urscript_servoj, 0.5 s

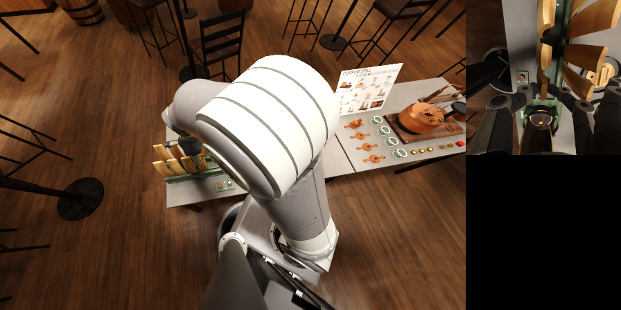R joints -87 25 -14 113 -4 51 15, 188 473 251, -1 -1 -100, 78 62 -1, 13, tips 0 -20 176, 30 122 160, 0 17 178, -30 121 161. Torso joints 831. Base. Camera -7 185 917, 37 20 -91, 47 -88 0
servoj([-1.5165, 0.4433, -0.2513, 1.9676, -0.0707, 0.8853, 0.2663])
rq_move(233)
set_thumb([0.000, -0.020, 0.176])
set_index([0.030, 0.122, 0.160])
set_middle([0.000, 0.017, 0.178])
set_ring([-0.030, 0.121, 0.161])
set_torso([0.831])
set_base([0.000, 0.000, 0.0000])

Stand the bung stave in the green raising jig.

servoj([-1.5180, 0.4321, -0.2531, 1.9659, -0.0787, 0.8984, 0.2655])
rq_move(255)
set_thumb([0.000, -0.004, 0.170])
set_index([0.030, 0.113, 0.167])
set_middle([0.000, -0.006, 0.168])
set_ring([-0.030, 0.113, 0.167])
